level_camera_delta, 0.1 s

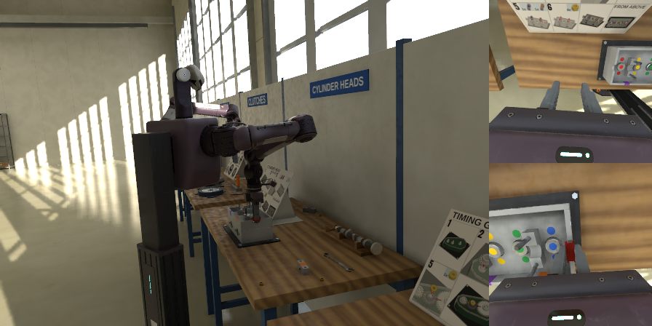R 24 456 1536, 0 100 0, 26 0 -96, 14. L -67 251 1963, 0 100 0, 19 0 -98, 38. Base. Camera 579, -1 13 99, 100 6 0

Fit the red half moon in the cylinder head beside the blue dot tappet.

R500504500500500500493 B500500500
